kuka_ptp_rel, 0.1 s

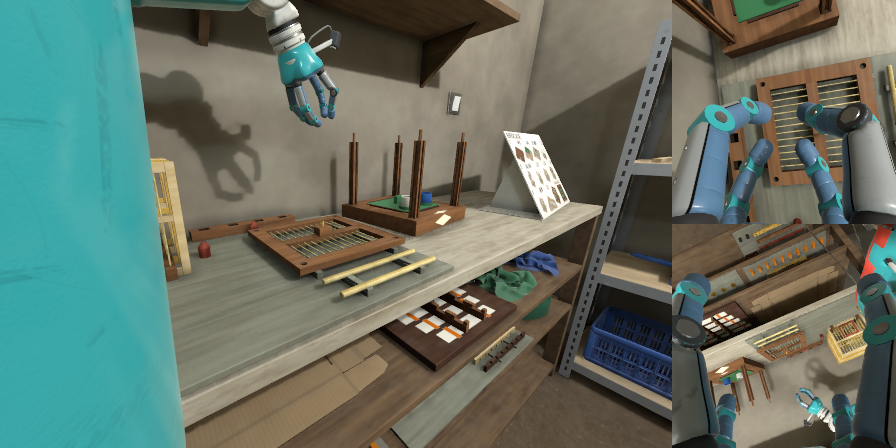R joints 78 80 -46 112 137 -81 -61, 368 -203 295, -15 62 -77, -39 68 62, 126, tips 0 -73 123, 72 0 123, 0 72 123, -72 0 123. L joints 88 115 -75 103 -80 68 -45, 439 574 277, 51 8 -85, 51 -83 22, 31, tips 0 22 123, 22 0 123, 0 -22 123, -22 0 123. Torso joints 377. Base. Head 55 16. Camera 131 77 215, 55 79 -28, 82 -57 0

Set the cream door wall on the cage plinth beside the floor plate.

R: PTP_REL {A1 0.00, A2 -0.04, A3 -0.02, A4 -0.06, A5 -0.02, A6 -0.02, A7 -0.01}
L: PTP_REL {A1 -0.01, A2 -0.05, A3 0.00, A4 -0.05, A5 -0.01, A6 0.00, A7 0.00}
L: GRIP(30.7)
SET_base({forward -31.1, left 0.0, turn_left -0.02})
